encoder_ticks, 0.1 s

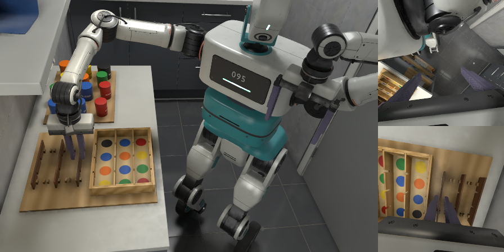R joints 105 48 -117 81 -77 77 -16, 529 -339 69, 0 0 -100, 70 -71 0, 20. L joints 5 132 45 129 -27 92 -123, 217 214 333, 0 0 -100, 0 100 0, 128. Torso joints 320. Base. Camera 933 326 911, -62 -38 -68, -59 80 9
3246,2600,716,2971,1166,2920,1867,20,2105,3556,2562,3514,1739,3091,646,128,320,0,0,2048

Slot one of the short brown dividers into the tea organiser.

3246,2597,706,2971,1169,2910,1868,20,2105,3556,2562,3513,1739,3091,646,128,320,0,0,2048
